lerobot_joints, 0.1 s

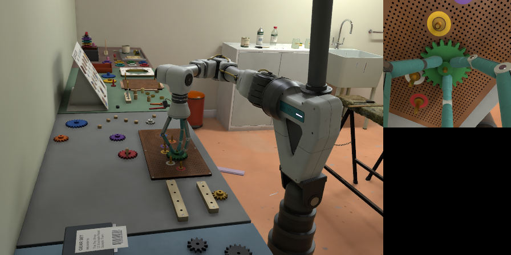R joints 108 96 -97 132 -89 94 43, 324 -357 32, 0 0 -100, -99 13 0, 17, tips 0 -15 199, 9 6 199, -17 10 199. Torso joints 242. Base. Camera 741 794 625, -35 -86 -37, -93 36 6
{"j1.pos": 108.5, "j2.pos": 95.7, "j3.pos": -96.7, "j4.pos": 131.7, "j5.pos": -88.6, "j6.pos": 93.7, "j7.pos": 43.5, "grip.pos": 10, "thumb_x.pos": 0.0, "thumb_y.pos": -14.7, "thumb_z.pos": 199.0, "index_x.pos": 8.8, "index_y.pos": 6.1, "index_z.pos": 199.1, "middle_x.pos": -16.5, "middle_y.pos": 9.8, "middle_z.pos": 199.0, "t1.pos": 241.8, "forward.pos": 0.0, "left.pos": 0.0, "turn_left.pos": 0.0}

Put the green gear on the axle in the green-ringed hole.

{"j1.pos": 108.5, "j2.pos": 95.6, "j3.pos": -96.7, "j4.pos": 131.7, "j5.pos": -88.6, "j6.pos": 93.7, "j7.pos": 43.5, "grip.pos": 1, "thumb_x.pos": 0.0, "thumb_y.pos": -11.7, "thumb_z.pos": 198.6, "index_x.pos": 6.8, "index_y.pos": 4.6, "index_z.pos": 198.6, "middle_x.pos": -12.5, "middle_y.pos": 6.3, "middle_z.pos": 198.0, "t1.pos": 241.8, "forward.pos": 0.1, "left.pos": 0.1, "turn_left.pos": 0.0}
